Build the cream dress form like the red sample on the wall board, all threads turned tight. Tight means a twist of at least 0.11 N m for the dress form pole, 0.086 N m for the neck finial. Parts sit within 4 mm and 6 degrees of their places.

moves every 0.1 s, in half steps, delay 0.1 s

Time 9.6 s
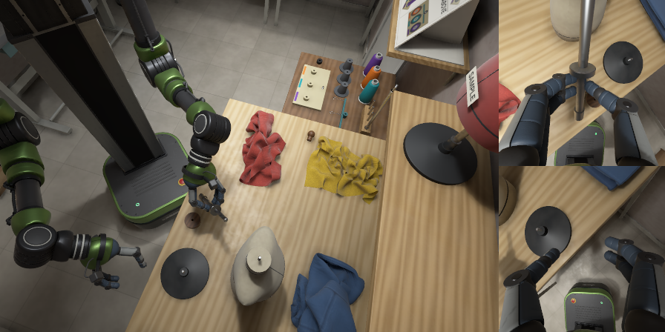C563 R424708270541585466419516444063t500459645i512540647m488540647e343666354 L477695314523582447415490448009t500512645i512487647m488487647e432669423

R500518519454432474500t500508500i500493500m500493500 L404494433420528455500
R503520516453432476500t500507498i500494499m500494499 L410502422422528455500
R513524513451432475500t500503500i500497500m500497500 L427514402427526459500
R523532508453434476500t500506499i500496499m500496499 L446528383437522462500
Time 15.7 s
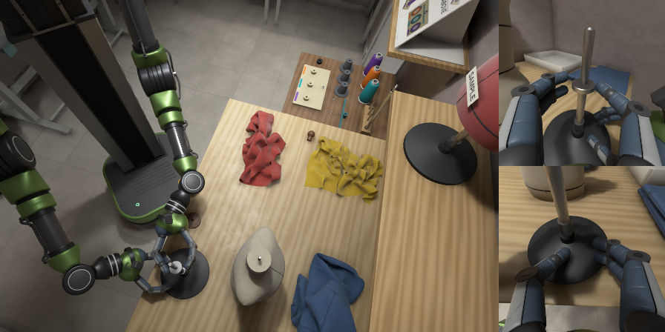C563 R447727269582552476478491403033t500474645i512525646m488525646e360650327 L459700271522503403403500478040t500529646i512472647m488472647e435665406

L559500456
L535498509
L498498556
L470496578
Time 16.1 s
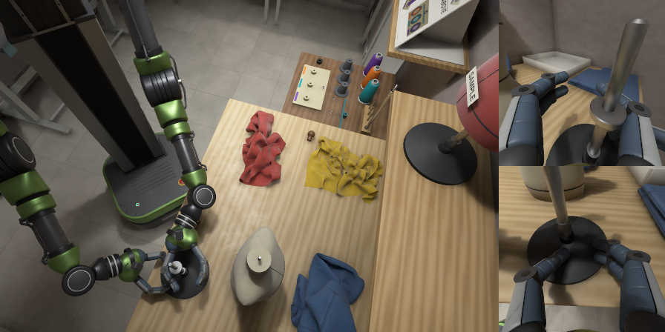C563 R447727268582552477478492403035t500473645i512525646m488525646e360650327 L467700264522503403402501478042t500531646i512472647m488472647e442658392

L447496584
L443496570t500493499
Rt500499501 L467498512t500492498
L502500450
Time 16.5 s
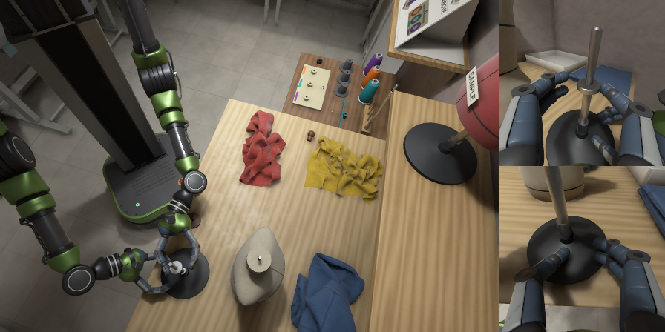C563 R448727269582552476478491403034t500474645i512525646m488525646e360650327 L460700274523504403403501477043t500532646i512472647m488472647e436665406

L540502412t500495499
R499514502499500504500t500496502 L564504409t500497499
L556502458t500501500
L533500509t500503501
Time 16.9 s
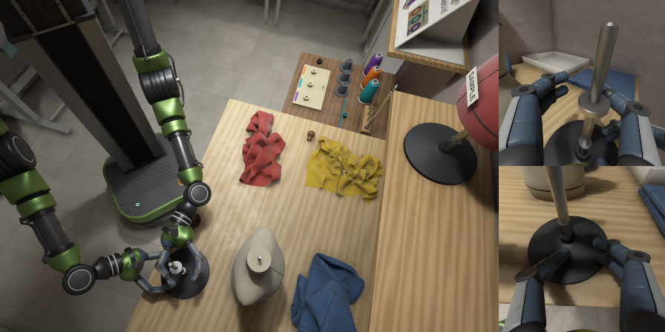C563 R448727269582552477478491403034t500474646i512525646m488525646e360650327 L465700263522503403403501478037t500526645i512472647m488472647e440660395

L496498558t500503501
L467496580t500501501
Rt500498501 L447498584
L443496570
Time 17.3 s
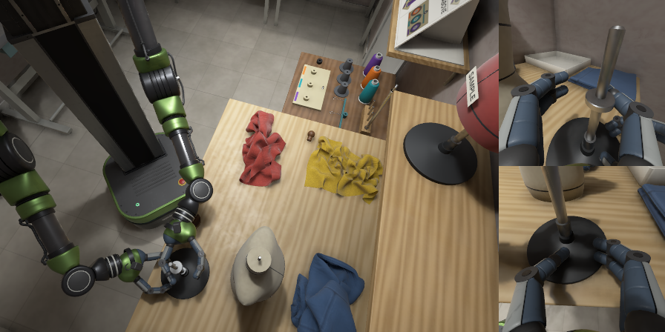C563 R447727268582552477478492403035t500473646i512525646m488525646e360650327 L464700269523503403403501477045t500534646i512472647m488472647e440662398

L467498510t500494499
R501516504t500498500 L502502450t500493499
L540504412t500497499
L563504411t500500499
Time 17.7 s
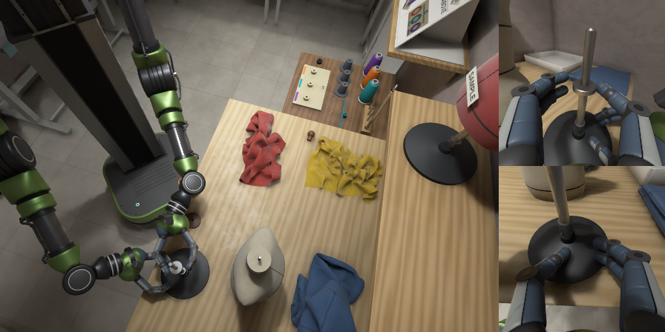C563 R448727269582552477478491403033t500475645i512525646m488525646e360650327 L460700271523503403403501477039t500528646i512472647m488472647e436665405

L556502458t500501500
L532498511
L496498556
L467496580
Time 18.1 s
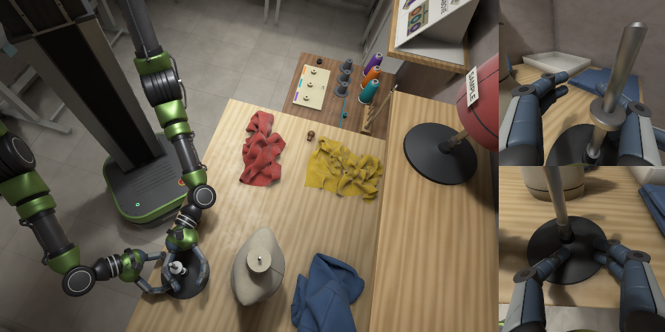C563 R448727268582552477478492403035t500473645i512525646m488525646e360650327 L467700264522503403403500478041t500530646i512472647m488472647e442658392

L447498584
L443496570
L467498510t500494499
L502502450t500493499
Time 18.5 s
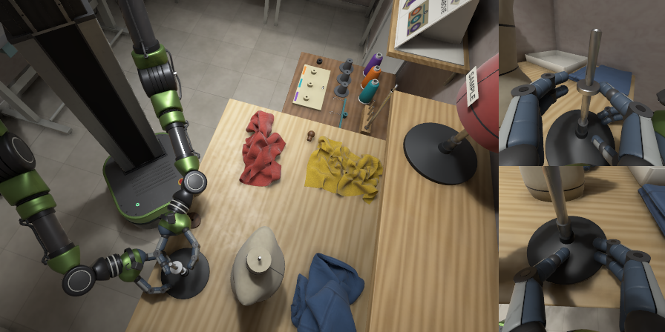C563 R448727269582552477478492403034t500474645i512525646m488525646e360650327 L460700274523503403403501477043t500532646i512472647m488472647e436665406

L540504412t500497499
Rt500497502 L563504411t500500499
L556502458t500502500
L532498511
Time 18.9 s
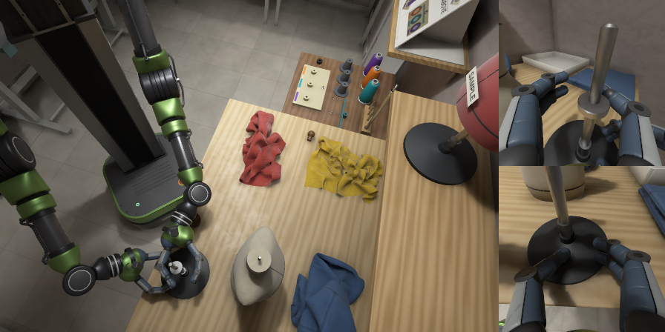C563 R448727269582552477478492403034t500474645i512525646m488525646e360650327 L465700263522503403403501478039t500528645i512472647m488472647e440660395

L496498556
L467496580
Rt500499501 L447498584t500497500
L441496569t500494500
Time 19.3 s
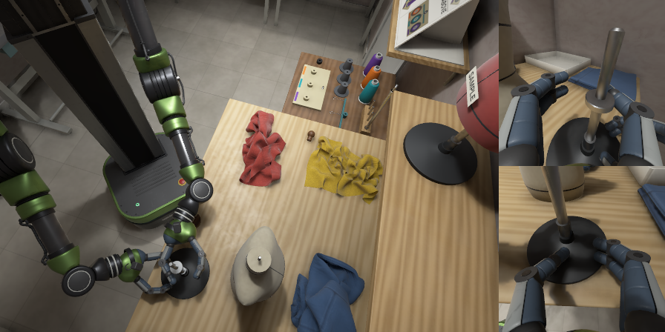C563 R447727268583552477478492403035t500473646i512525646m488525646e360650327 L464700269523503403403501477045t500534646i512472647m488472647e440662398

L467498510t500493499
L500502449t500493499
L540504410t500497500
L563504411t500500499
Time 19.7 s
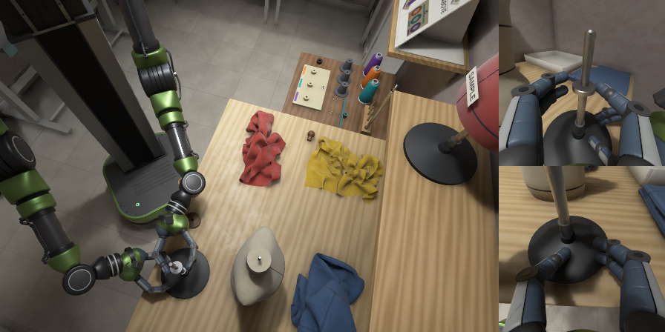C563 R448727269582552477478491403033t500475646i512525646m488525646e361650327 L460700271523503403403501477038t500528645i512472647m488472647e436665405

L556502458t500502500
L534500511
Rt500498500 L496498556
L467496580
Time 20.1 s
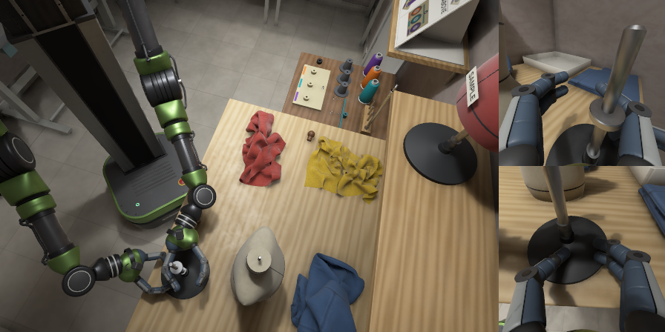C563 R448727269582552477478492403034t500473646i512525646m488525646e360650327 L467700264522503403402500478041t500530646i512472647m488472647e442658392

L447498584
L441496569t500494499
Rt500500501 L467498510t500493499
L500500449t500493499
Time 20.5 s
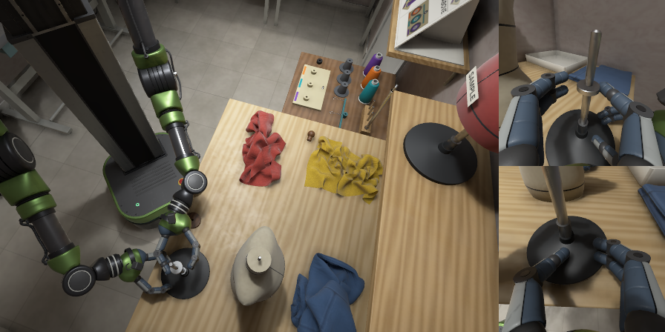C563 R448727269582552477478492403034t500473645i512525646m488525646e360650327 L460700274523504403403501477043t500532646i512472647m488472647e436665406

L540504412t500497500
L563504411
L556502458t500501500
L533498509t500502500
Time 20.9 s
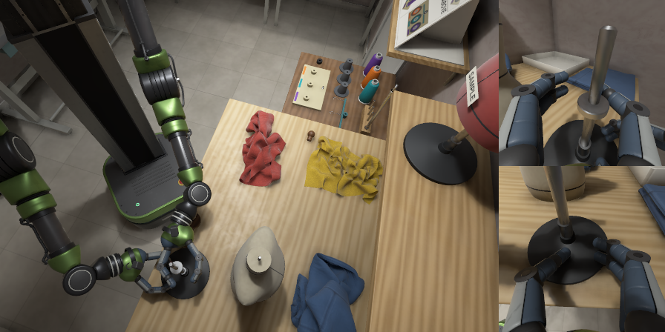C563 R448727269582552477478491403034t500474645i512525646m488525646e361650327 L465700263522503403403500478038t500527646i512472647m488472647e440660395

L496498556
L467496580
L447498584
L441498569t500494499
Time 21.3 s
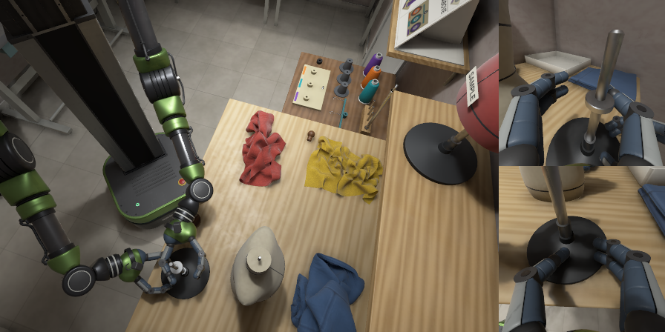C563 R448727268582552477478492403035t500473645i512525646m488525646e360650327 L464700269523503403403501477045t500534646i512472647m488472647e440662398

L467498510t500493499
Rt500499501 L500502449t500493499
L540502412t500497500
L563504411t500501500
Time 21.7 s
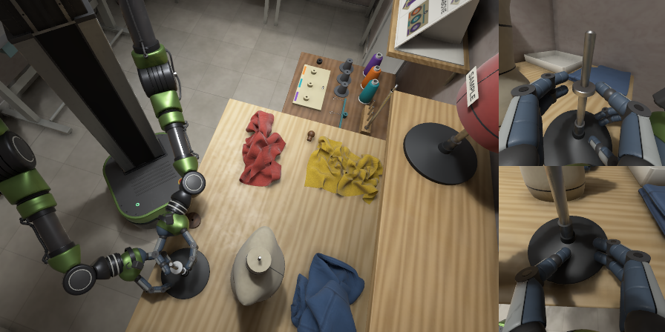C563 R448727269582552476478491403033t500475645i512525646m488525646e361650327 L460700271523503403403501477039t500528645i512472647m488472647e436665405

L556502458
L533500509
L496498556
L467496580
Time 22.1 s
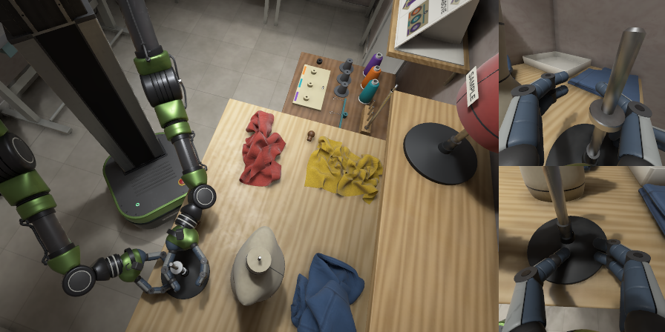C563 R448727269582552477478492403034t500473645i512525646m488525646e360650327 L467700264522503403403500478041t500530646i512472647m488472647e442658392

L447498584
L439496577t500494499
L453496554t500493499
L471498530t500493499
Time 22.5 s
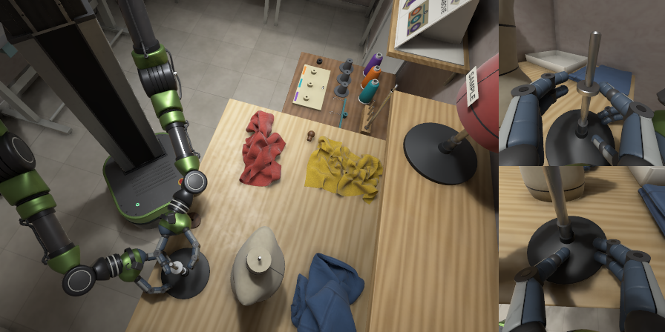C563 R448727269582552477478492403034t500474646i512525646m488525646e360650327 L460700275523504403403501477043t500532646i512472647m488472647e436665406

Lt500498500
Lt500501500
hold
Rt500498501
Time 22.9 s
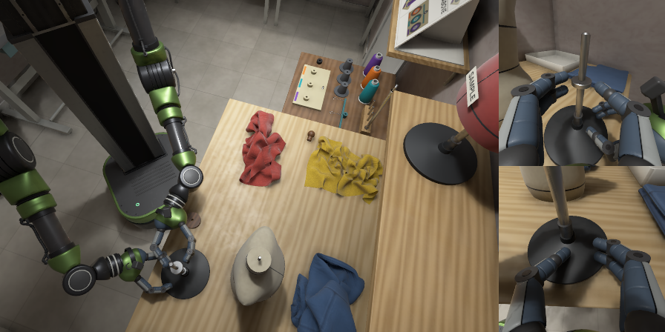C563 R448727269582552477478491403034t500474646i512525646m488525646e361650327 L457699277522503403403501478039t500528645i512472647m488472647e434666411

Rt500498501
hold
L508502477
L521506437499498502500
L543508407
L565508399
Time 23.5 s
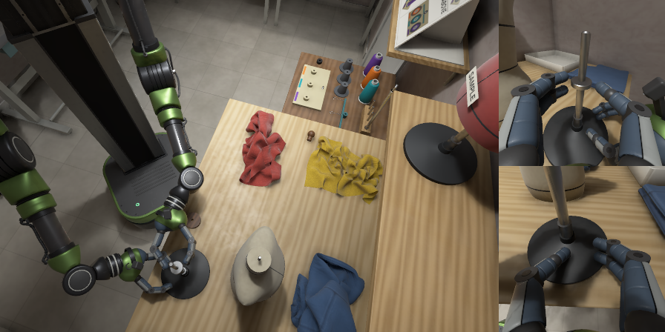C563 R448727269582552477478491403034t500474646i512525646m488525646e361650327 L458700275522503403403500478040t500529645i512472647m488472647e435666408

L567504432
Rt500498501 L549500485
L515498537
L481496572
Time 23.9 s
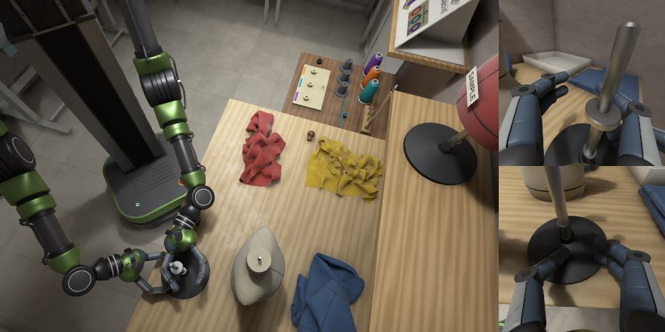C563 R448727269582552477478492403034t500473646i512525646m488525646e360650327 L467701263523503403403500477040t500529645i512472647m488472647e442658391

L456496582
L441496582t500495500
L453496541t500493500
L482500477t500492499
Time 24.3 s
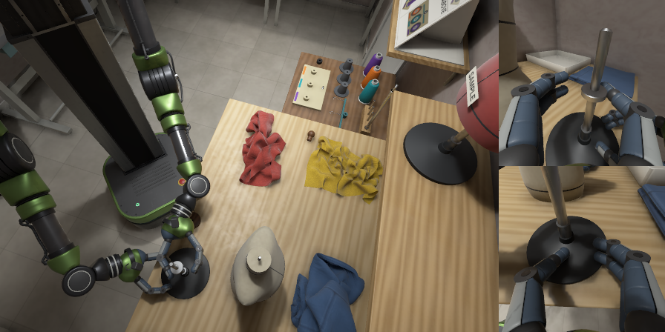C563 R448727268582552477478492403035t500473646i512525646m488525646e360650327 L462701272524503403403500476045t500535646i512472647m488472647e437664404

Rt500499501 L522502427t500493499
L557504405t500496499
L562504432t500499500
L547500484t500502500
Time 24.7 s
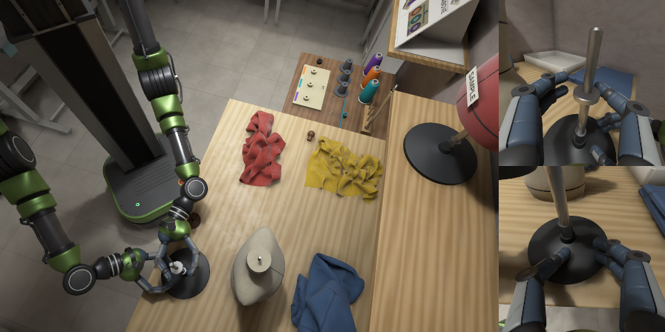C563 R448727269582552477478491403033t500475646i512525646m488525646e361650327 L462701267523503403403500477037t500526645i512472647m488472647e439661398

Rt500498501 L513500536t500503500
L481496572
L456496582
L441496582
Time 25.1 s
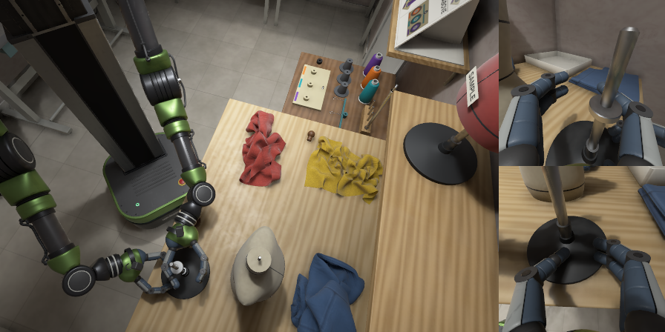C563 R448727268583552477478492403035t500473646i512525646m488525646e360650327 L466701266524503403403500476044t500533646i512472647m488472647e441661396

L444496566t500493499
hold
Rt500499500 Lt500494499
L492500506t500499500
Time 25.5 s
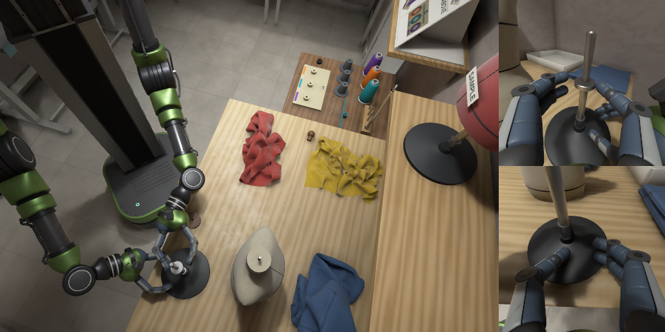C563 R448727269582552477478491403033t500474646i512525646m488525646e360650327 L458700277524503403403500476040t500529645i512472647m488472647e434666410

Lt500501501
hold
Lt500501500
hold
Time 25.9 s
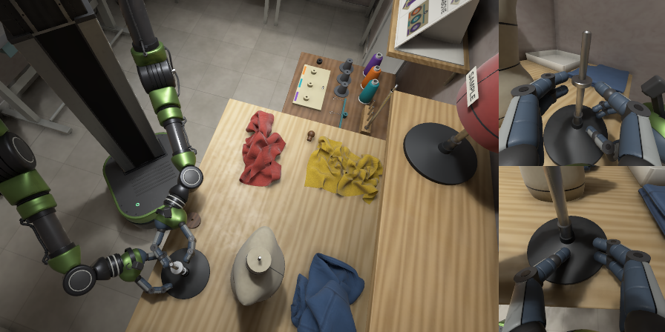C563 R448727269582552477478491403034t500474645i512525646m488525646e361650327 L457700277523503403403500477040t500529646i512472647m488472647e434666411

L500500500504500501500t500498500i500501500m500501500
L499498496514498503500i500502500m500502500
Rt500498501 L500496487527496507500t500499500
L500494481544486513500
L500494475556476516500
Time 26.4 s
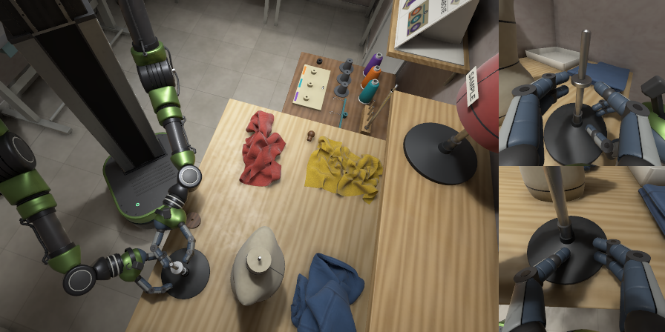C563 R448727269582552477478491403034t500474645i512525646m488525646e361650327 L457700277523509403403500476037t500527646i512474647m488473647e433667412

Rt500499502 L502492475561464520500
L501492479556452523500
L501490485549442523500
Rt500498501 L499492489542436525500
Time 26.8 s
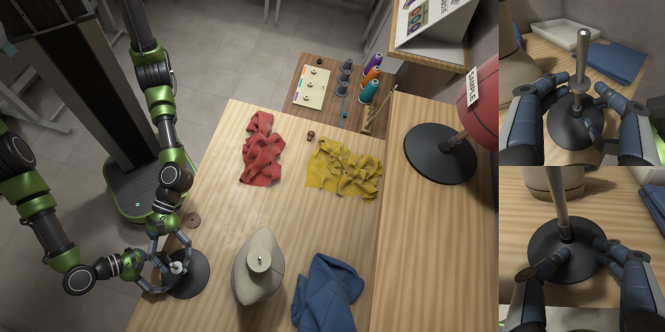C563 R448727269582552477478491403034t500474646i512525646m488525646e360650327 L457700273534539414407500463037t500527646i512474647m488474647e432666410

L499492491537430527500
L499492491533426528500
L500492494525430525500
L501494496518440521500t500497500i500503500m500503500
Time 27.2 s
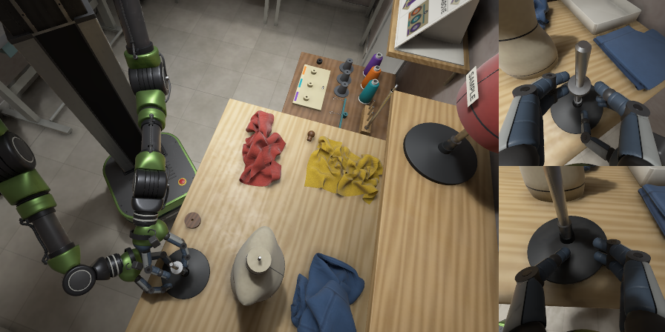C563 R448727269582552477478491403034t500474646i512525646m488525646e360650327 L457700272553561440425501434037t500527646i512474647m488474647e429664403

L503496499511458516500t500495500i500501500m500506500
L502498501t500495500
L502498501503488505500t500495500m500506500
Lt500495500m500506500
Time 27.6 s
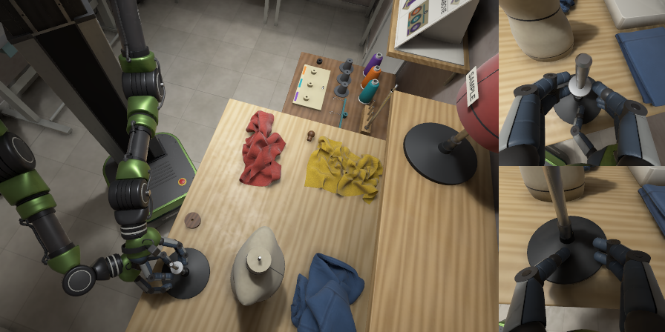C563 R448727269582552477478492403034t500474646i512525646m488525646e360650327 L457699272559570461444500417030t500523646i512475647m488478647e428661395

Lt500498499i500502499m500502499
Lt500492497i500507498m500506497
Rt500499500 Lt500486495i500511497m500510496
Lt500483493i500513496m500512495
L501500503500516500500t500488495i500509497m500509497
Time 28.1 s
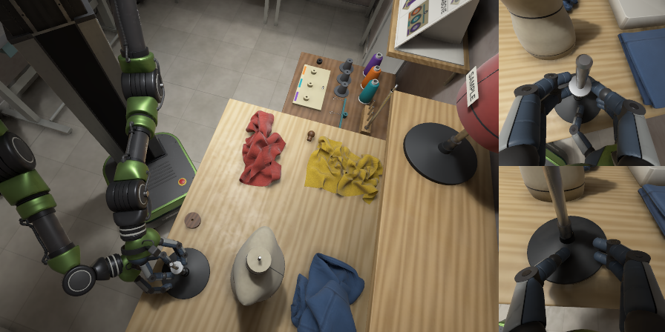C563 R448727269582552477478492403034t500474646i512525646m488525646e360650327 L457699272560571462446500416025t500521645i512477646m488481646e428661394

L503500505502536501500t500486495i500510498m500510497
L504500508502562501500t500487495m500509497
L506500508502582501500
L508500509499600502500t500485495i500511497m500510497
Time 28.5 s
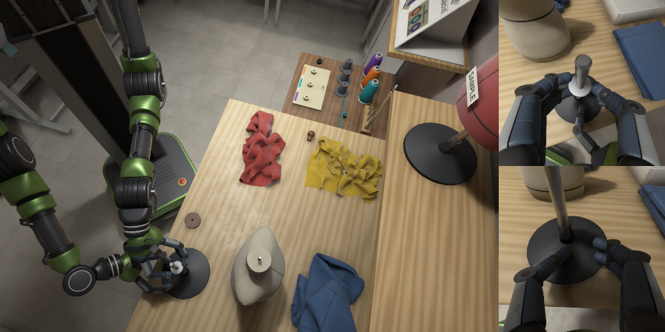C563 R448727269582552477478492403034t500473645i512525646m488525646e360650327 L458700272554571455435501424024t500520645i512478646m488482646e429662397

L508500507499612502500t500482493i500512496m500511496
L508498507497610503500
Rt500499501 L507496504497598503500m500509497
L505496504497572503500m500508498
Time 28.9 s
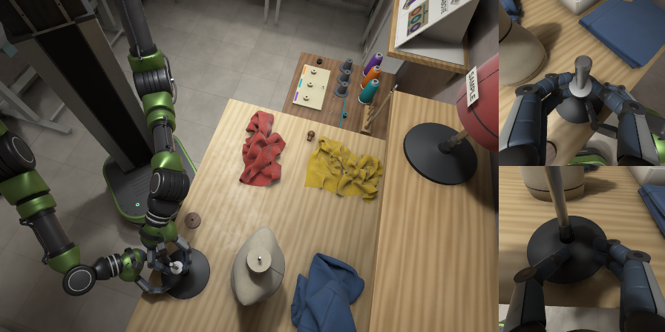C563 R448727269582552477478491403034t500474645i512525646m488525646e360650327 L458700273525572435406502466023t500521645i512478646m488484645e436662397

L501494503497544501500
L501494503i500513496m500505498
hold
hold
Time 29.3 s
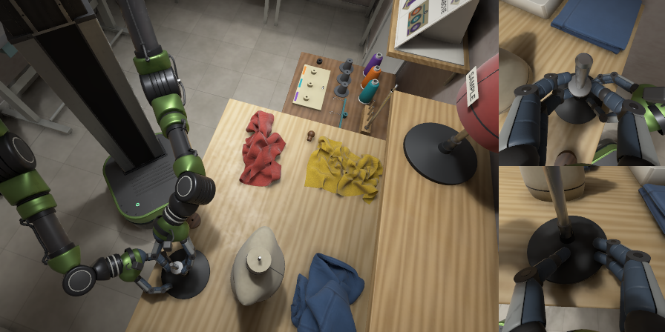C563 R448727269582552477478492403034t500474645i512525646m488525646e360650327 L458700273503571430400500495022t500520645i512477646m488486645e441659393

Rt500499502
Lt500484494m500505499
Lt500492497i500507498m500502499
Rt500498501 Lt500501500i500500501m500500499
Lt500502500i500499500m500499500
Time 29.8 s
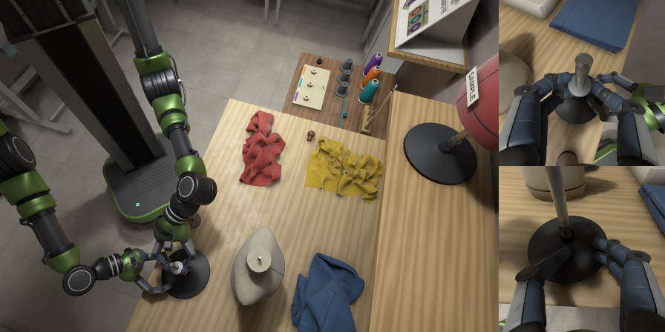C563 R448727269582552477478492403033t500474646i512525646m488525646e360650327 L458700273502571430400500496022t500520645i512477646m488485645e442659393

Lt500503500i500498500m500497500
L499496502500502500500t500503500i500497500m500496500
Lt500508500i500492500m500487500
Rt500497501 Li500492500m500485501
